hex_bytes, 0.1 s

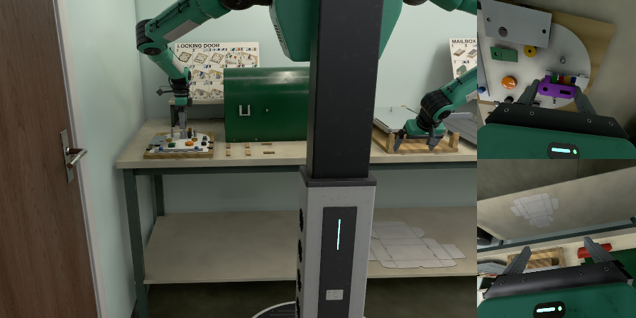R 589 438 1390, -1 81 59, -100 0 -2, 110. L -247 450 1808, 0 100 -1, -2 1 100, 70. Base. Camera 532, 0 32 95, 100 1 0

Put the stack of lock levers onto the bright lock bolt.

800800800800800800000800800800800800800782800800800
